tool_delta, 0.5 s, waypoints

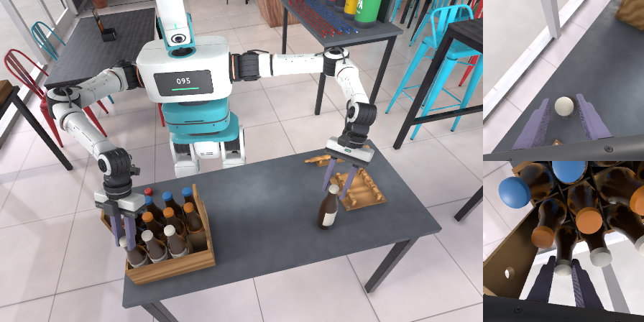R -388 718 372, -13 91 -39, 95 0 -32, 29. L 246 728 532, -23 91 -35, -83 0 56, 48. Base. Camera 936, -5 73 68, 100 7 0

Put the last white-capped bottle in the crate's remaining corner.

R497500493500500500519 L503500493500500500453 B500500500
